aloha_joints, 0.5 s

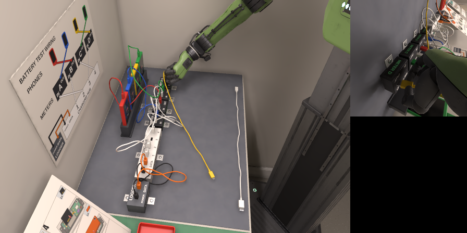R joints -29 43 44 42 -33, 226 -590 51, 58 -62 -53, 64 75 -16, 4, tips 16 33 106, 19 59 109, 6 45 62, -10 43 55. Torso joints 925. Base. Camera 692 256 824, -36 -59 -73, -85 52 0
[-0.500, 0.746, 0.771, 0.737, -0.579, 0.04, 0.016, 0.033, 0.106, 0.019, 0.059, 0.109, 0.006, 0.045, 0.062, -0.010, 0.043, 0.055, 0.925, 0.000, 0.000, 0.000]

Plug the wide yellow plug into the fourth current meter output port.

[-0.498, 0.742, 0.772, 0.730, -0.582, 0.00, 0.019, 0.046, 0.100, 0.021, 0.045, 0.101, 0.007, 0.044, 0.063, -0.010, 0.043, 0.056, 0.925, 0.000, 0.000, 0.000]
